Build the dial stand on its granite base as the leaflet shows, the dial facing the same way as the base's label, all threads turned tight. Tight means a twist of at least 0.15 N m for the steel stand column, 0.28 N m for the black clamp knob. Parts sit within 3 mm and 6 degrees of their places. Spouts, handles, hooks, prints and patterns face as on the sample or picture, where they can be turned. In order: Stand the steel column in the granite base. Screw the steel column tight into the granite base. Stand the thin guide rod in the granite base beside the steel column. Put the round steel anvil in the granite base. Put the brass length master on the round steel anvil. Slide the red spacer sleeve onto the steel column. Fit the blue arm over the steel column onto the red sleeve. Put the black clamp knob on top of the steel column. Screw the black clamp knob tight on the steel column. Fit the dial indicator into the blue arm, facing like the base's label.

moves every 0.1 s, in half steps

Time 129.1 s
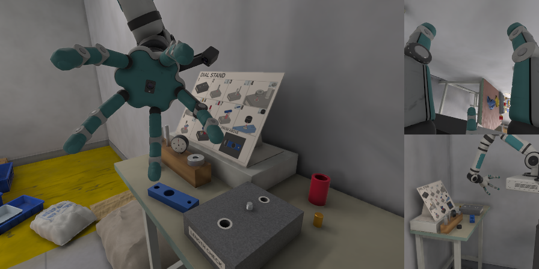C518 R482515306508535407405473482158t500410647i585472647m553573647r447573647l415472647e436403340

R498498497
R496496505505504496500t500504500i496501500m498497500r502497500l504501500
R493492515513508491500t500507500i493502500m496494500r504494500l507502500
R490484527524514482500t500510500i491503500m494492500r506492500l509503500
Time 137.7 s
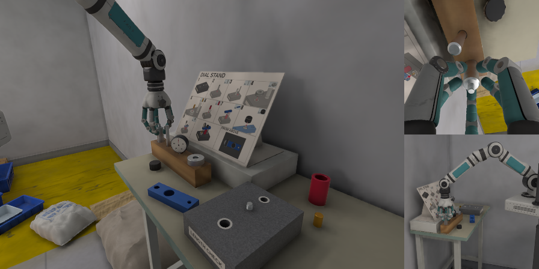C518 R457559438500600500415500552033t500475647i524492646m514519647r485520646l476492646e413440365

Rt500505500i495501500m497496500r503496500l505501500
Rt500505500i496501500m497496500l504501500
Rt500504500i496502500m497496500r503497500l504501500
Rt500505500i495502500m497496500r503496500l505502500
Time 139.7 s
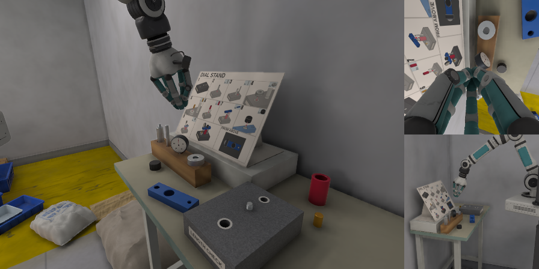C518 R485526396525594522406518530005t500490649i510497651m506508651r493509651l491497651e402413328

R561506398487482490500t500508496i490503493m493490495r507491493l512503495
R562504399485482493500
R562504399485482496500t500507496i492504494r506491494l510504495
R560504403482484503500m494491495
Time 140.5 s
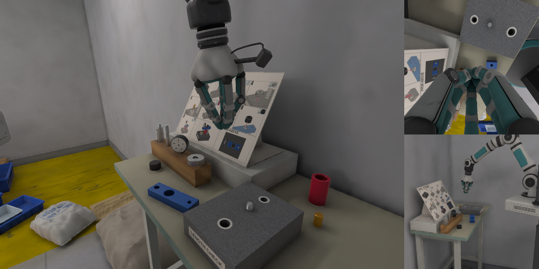C518 R512530355512599505401511501003t500490648i510496649m505506651r493509649l491498651e418418321

R556516411488492521500
R551524418492496516500i493503495
R542532432496498511500m493492495l508504495
R523538461498498504500t500505497r508491494
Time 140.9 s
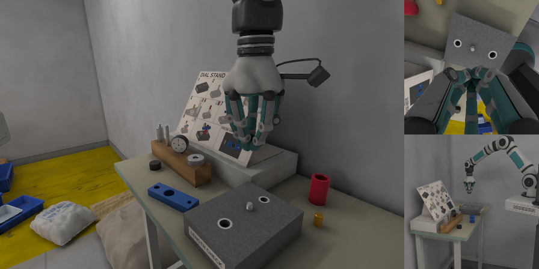C518 R522536338500600500400500498003t500490647i511496648m505506651r493509649l491498650e432427318

R507538485500498500500
R498524497i493504496l507504496
Ri494504496m494492495
hold
Rt500505497
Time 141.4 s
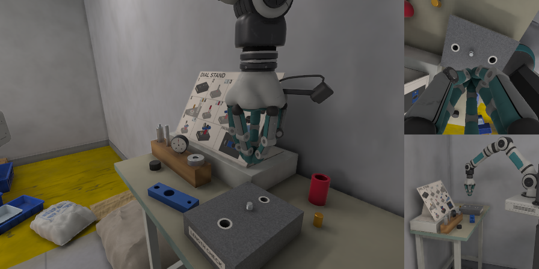C518 R523541338500600500400500497003t500490647i511496648m505506651r493509649l491498650e435429318

R497496502t500504497i494503496m495492496r507491495l506503496
R487486517500496497500t500497498i501501498m499498498r503497496l499501498
R475478533502492496500t500485500i514497499m508510499r495508498l484497499
R458476558503488490500t500477500i522495499m514519498r490516497l472493499
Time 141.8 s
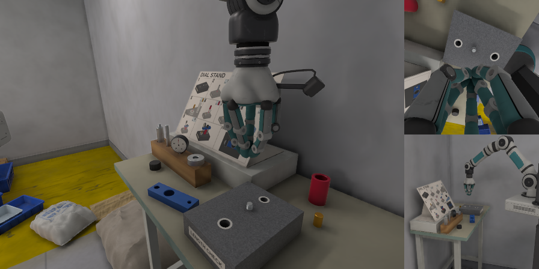C518 R521539341501600501400501495005t500488646i512495647m505506651r493509649l490497650e432427319

R445484578504484482500t500480500i521495500m515520498r490516498l476494498
R440490587508482477500t500489500i513496500m511516497l485495498
R440494587509482476500t500497500i505498500r495506500l496498498
R440498587511480477500i500499500
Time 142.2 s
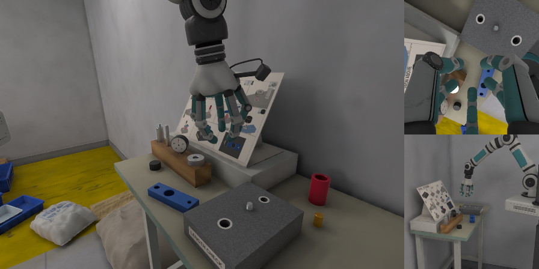C518 R508536360517598507403518482047t500466646i533491647m519524647r483525646l467491647e419419323

R437500589512480479500t500501500l501499500
R433500594511478484500l501500500
R430498601508476491500i499500500l502500500
R430498604505476496500t500501500i499500500m499500500
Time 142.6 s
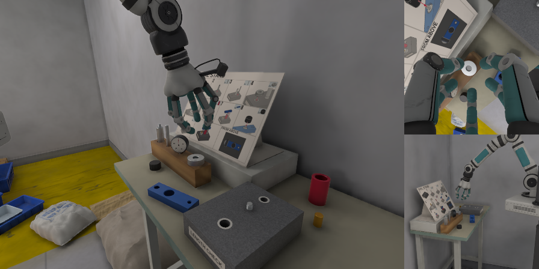C518 R494536382527595517411531468049t500467647i532490647m520526647r482526646l468491647e409415327

R430500607503476500500i499500500
R431498605498476504500i499500500
R432498603494478509500
R436500599490480513500i499500500l501499500
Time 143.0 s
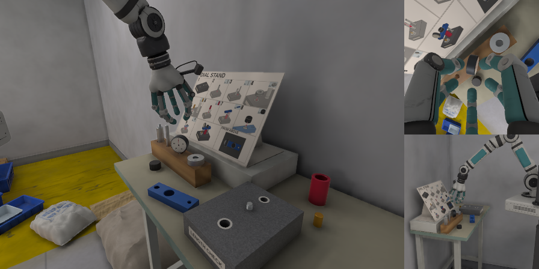C518 R478536406521596520417528452048t500468647i531490647m519526647r482526646l469491647e406417335

R442500593485480516500
R444504589481480519500
R444510586481482519500
R446520582482484516500
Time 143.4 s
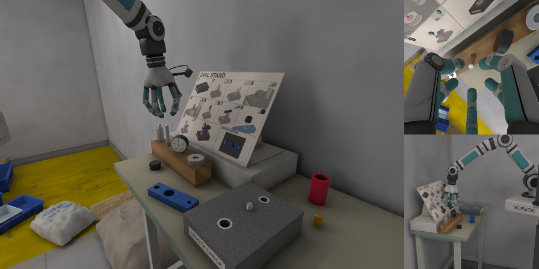C518 R465538426507599508423510437048t500468647i531490646m519526647r482526646l470490647e409425350

R451530576484486512500
R465538551490490507500
R481538524
R492520506501498502500
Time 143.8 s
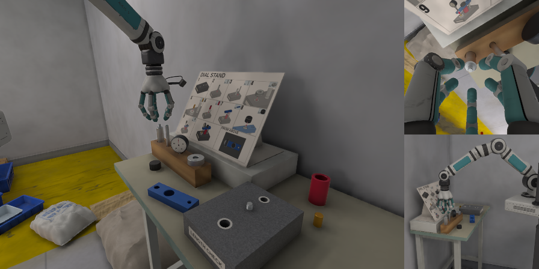C518 R458545438501600499427500431048t500468647i531490646m519526647r482526646l470490647e410435361

R499504498
R500498497
hold
R499500498t500502500i499500500m499498500r500499500l502501500
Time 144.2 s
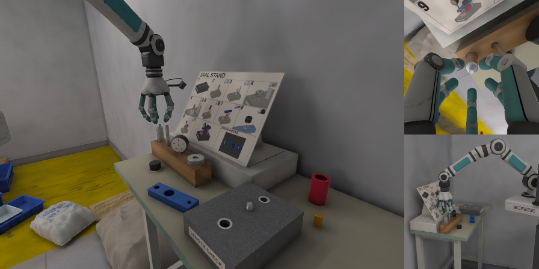C518 R457547438500600500428500431048t500468647i531490646m519526647r482526646l470490647e410436362

R500516497i498500500m499499500
R500534497500502500500t500507498i490503497m494491496r505492497l509503497
R500542497t500501500i499500500m499498500r500499500l501501500
R499540498t500503500i498501500m498497500r502498500l503501500
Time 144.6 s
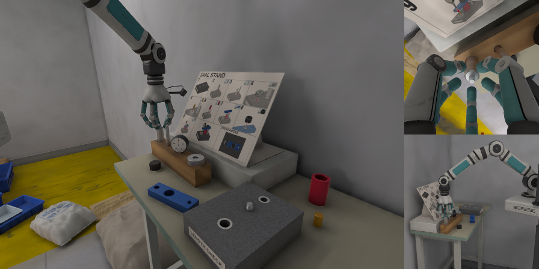C518 R458555439500600500427500431038t500472646i526491645m516521646r484522645l474492646e412438364

R498532497t500502501i498501501m499499501r501499501l502501501
R498522497502500499500t500504501i497501501m498497501
R498510497t500504500i496501500m497497500r502497500l504501500
Rt500505500i496501500m497496500r502497500l504501500
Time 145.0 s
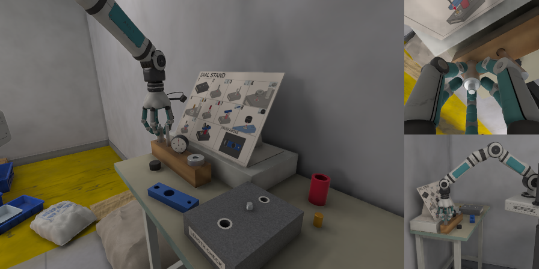C518 R457559438500600500427500431032t500476647i523492646m514519647r485521646l477493646e413441365

Rt500505500i495502500m497496500r502497500l504501500
Rt500505500m497496500r502497500l504501500
Rt500505500i495502500m497496500r502497500l504502500
Rt500500499i495502500m500500499r502497500l504502500
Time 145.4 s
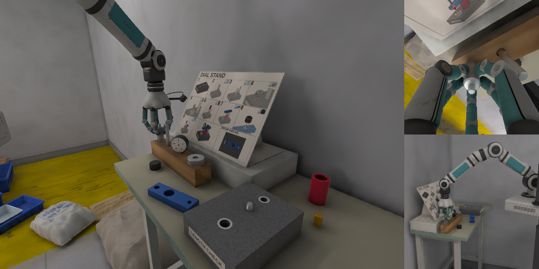C518 R457559438500600500427500431025t500481647i519494647m512516648r488517646l481494647e413440365

Rt500500499i500500499m500500499r502497500l500501500
R499492498i500500499r502496500l500500499
R499482498t500508497i488504494m493490495r505492496l511503495
R500468497t500519489i472509482m484477483r514480484l527508483
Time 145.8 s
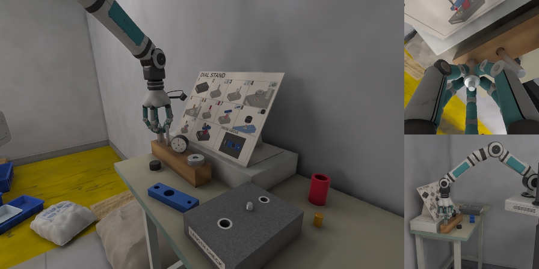C518 R457558439500600500427500431023t500480646i519494647m512517647r488516647l482494646e412440365

R499458496t500527482i462512470m478469471r521472472l536511472
R498448497t500529480i460513466m477466467r523470468l538512467
R499446498
R499464498
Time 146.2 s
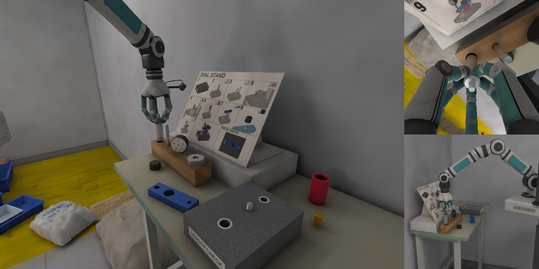C518 R457549438500600500427500431019t500483645i517494646m510515646r489514645l484495646e411436362

R499484498
hold
hold
R498468497
R501440494
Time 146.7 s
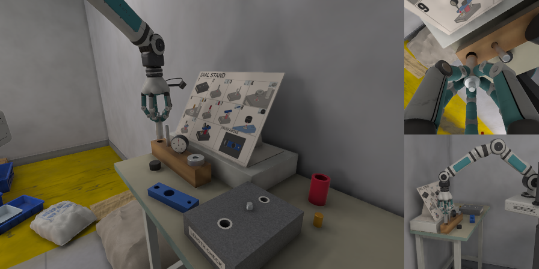C518 R457545438500600500427500431019t500483645i517495646m510515646r489514645l484495646e410435361

R508414484503502498500
R516408468508504497500
R532422442514510492500
R545448417518514487500
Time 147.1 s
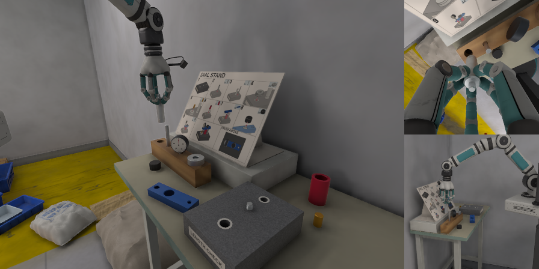C518 R460530434502600504426505433019t500483645i517495646m510515646r489514645l484495646e407425350

R554470405520518483500
R556484404521520482500
R558494400519520481500m479466468r524471469
R562500395514520485500
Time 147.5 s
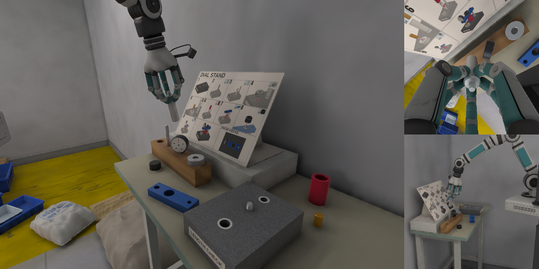C518 R473525414516597519419524447019t500483645i517495646m510515646r489514645l484495646e403415334

R565504390507522490500
R569504385504524495500
R571504383500526497500
R571504383497526500500
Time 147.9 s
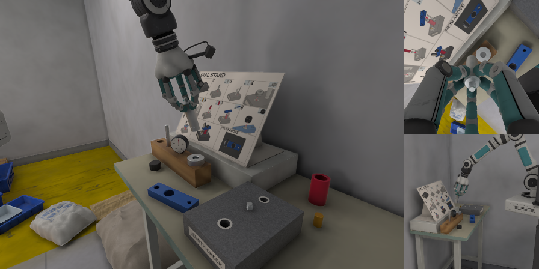C518 R491527387526594520412532465019t500483645i517494646m510515646r490514645l484495646e404413325

R570504389493524508500
R568504393491522514500
R567504399487522519500t500527481m479466467r523471468l537511469
R563504404488522524500
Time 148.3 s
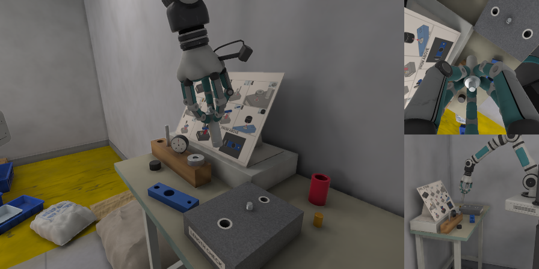C518 R506528363519598509404521480019t500483645i517494646m510515646r490514645l484495646e413416322

R562506405489520526500
R560512406491518524500
R553522414493518518500
R544532428496514511500
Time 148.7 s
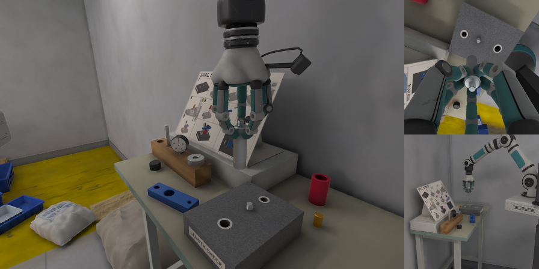C518 R519532343502600501400502493019t500483645i517494646m511515646r490514645l484495645e429425319

R525538457498508504500
R508538484498504501500
R499522498
hold
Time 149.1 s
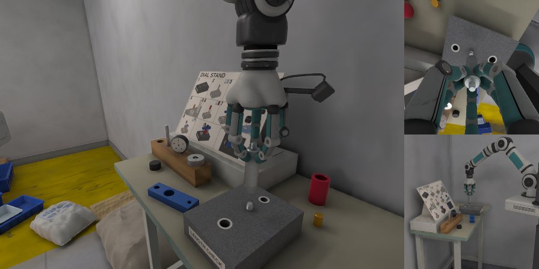C518 R523540338500600500400500497019t500483645i517494646m511515646r490514645l484495645e435430318

hold
hold
R499496498
Ri461514466l537510470
R499506498
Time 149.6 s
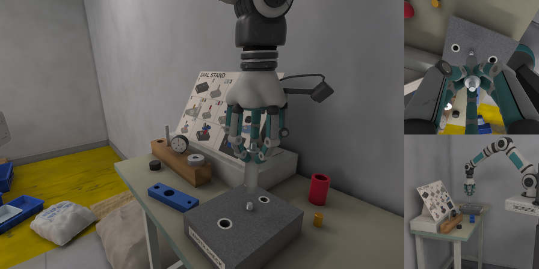C518 R523541338500600500400500497019t500483645i517494646m511515646r490514645l484495646e435429318

R499524498
R499536498
R499532498
R499522498
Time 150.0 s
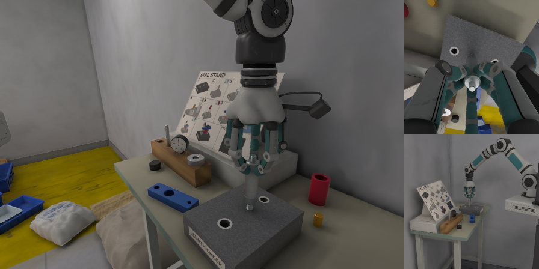C518 R523548338500600500400500497019t500483645i517494646m511515646r490514645l484495646e437432319

R499514498
R499506498
hold
hold
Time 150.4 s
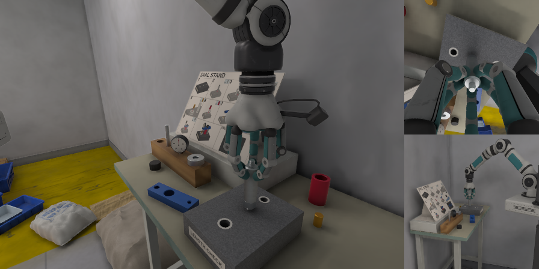C518 R523550338500600500400500497020t500483645i517495646m510515646r490514645l484495646e438433319

R499500496503530500500t500522486i467512474m483469475r521475476l531508477
R498498497503562500500t500517491i474510482m488475483r517481483l524505485
R498498497500584500500t500513493i479509487m491479488r514486488l519503489
R496498495500598500500t500510495i483508490m493483491r511489491l514502493
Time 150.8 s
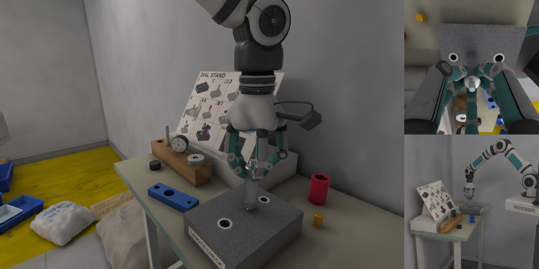C518 R523550338501600500407501536020t500482646i518494646m511515646r490515645l483495646e438433319

R495498496501602502500t500508496i486507492m495485492r509491493l511501494
R495500496501602502500t500507496i487506493m496487493r508493494l510501495
R495500496501602502500t500506497i488506494m496488494r507494495l509500496
R493500498501602502500i489506494m497489494l508500496
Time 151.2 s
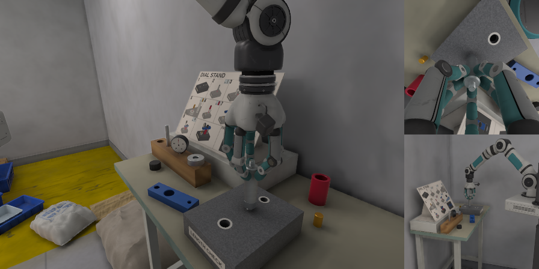C518 R523550338500600500450500587022t500482646i518494647m511516647r489516646l483495646e438433319

R493500498500602500500t500505498i490506495m497489495r507495496l507500497
R493500498500602500500m497490495r506495496
R493500500501602502500i491506495m497490496
R493500500501602502500m497491496l507500497
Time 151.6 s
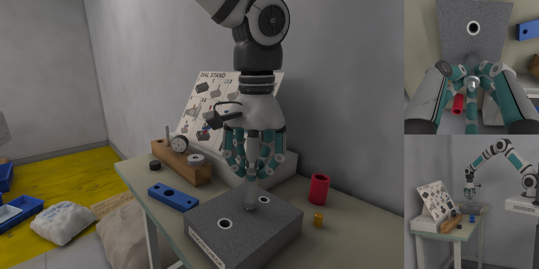C518 R523550338500600500535500594022t500481646i518494647m511516647r489516646l482494647e438432319

R493500500501602502500t500505498r506495496
R494500502500602500500
R494500502500602500500i492505496
R494500502501602502500
